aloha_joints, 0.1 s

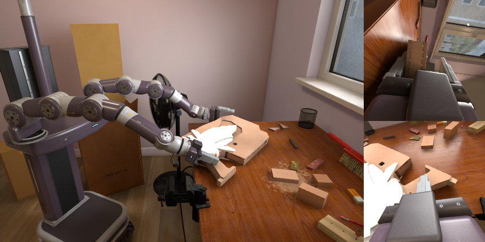R joints -17 77 0 44 -60 -11 55, 782 67 64, 80 41 -44, 46 -89 1, 0. L joints 36 85 4 42 -47 -49 120, 724 525 63, 100 5 -4, 5 -5 100, 78. Torso joints 570. Camera 1008 -677 562, -41 82 -39, 90 44 -1
[0.634, 1.483, 0.066, 0.731, -0.822, -0.850, 2.102, 0.83, -0.291, 1.348, 0.004, 0.777, -1.054, -0.190, 0.952, 0.00, 0.570]

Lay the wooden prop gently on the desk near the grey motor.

[0.634, 1.499, 0.064, 0.720, -0.806, -0.872, 2.127, 1.00, -0.292, 1.376, -0.013, 0.767, -1.075, -0.187, 0.971, 0.00, 0.570]
